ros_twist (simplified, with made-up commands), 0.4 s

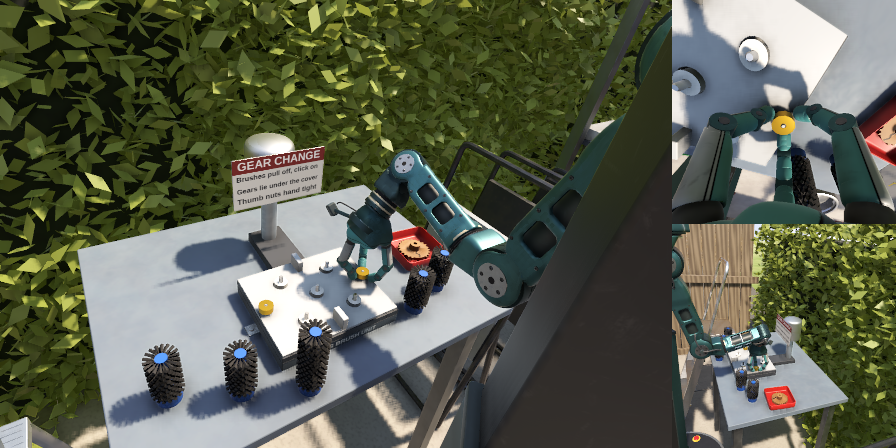R 263 318 56, 1 0 -100, 73 -68 0, 28, tips 0 -22 153, 19 11 153, -20 12 152. Base. Camera -390 205 624, 79 22 -57, 33 -94 10

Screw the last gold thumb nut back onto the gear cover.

twist: {linear: {x: -0.002, y: 0.001, z: -0.001}, angular: {x: 0.00, y: 0.01, z: 0.33}}
gripper: {position: 0.009}
thumb: {thumb_x: 0.000, thumb_y: 0.020, thumb_z: -0.008}
index: {index_x: -0.023, index_y: -0.013, index_z: -0.011}
middle: {middle_x: 0.021, middle_y: -0.014, middle_z: -0.009}
cmd_vel: {linear: {x: 0.000, y: 0.000}, angular: {z: 0.000}}
